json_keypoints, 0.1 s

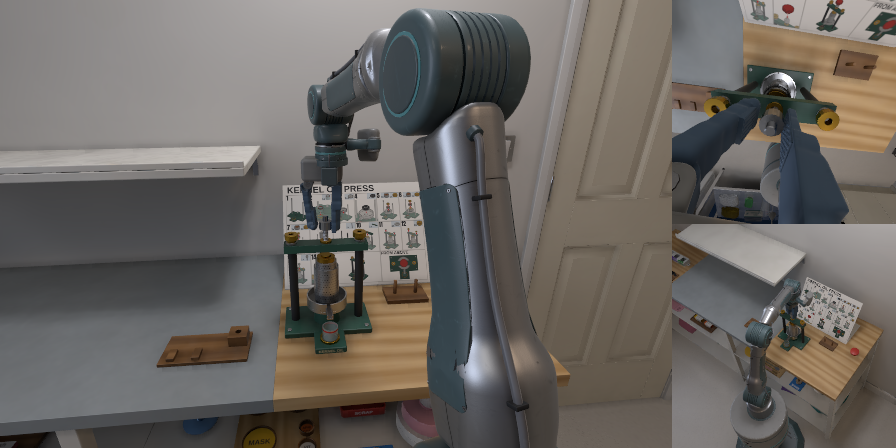R 532 115 249, 0 0 -100, -16 -99 0, 31. Base. Camera -180 167 515, 93 -8 -35, -9 -100 -1
{"arm": {"points": [531.8, 115.7, 368.8, 536.3, 140.4, 248.7, 528.2, 90.0, 248.8]}, "base": [0.0, 0.0, 0.000]}

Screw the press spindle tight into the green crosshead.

{"arm": {"points": [525.1, 118.7, 368.6, 536.3, 134.0, 248.6, 515.7, 102.8, 248.5]}, "base": [0.0, 0.1, 0.000]}
